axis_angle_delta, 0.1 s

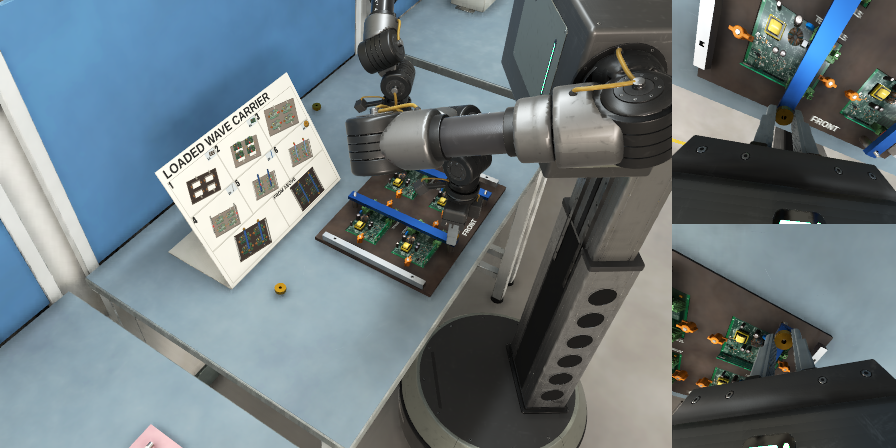R 326 -278 62, 0 0 -100, 12 -99 0, 22. L 216 13 62, 0 1 -100, -36 -93 -1, 22. Base. Camera 476 909 1049, 0 -69 -73, -100 1 -1

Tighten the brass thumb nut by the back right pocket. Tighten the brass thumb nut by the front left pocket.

right position: 0.1 0.1 0.0; rotation: 0.00 0.00 -1.00 31.8; gripper: 0.0
left position: 0.0 0.0 0.0; rotation: 0.00 0.00 -1.00 31.8; gripper: 0.0
base: 0.0 0.0 0.0
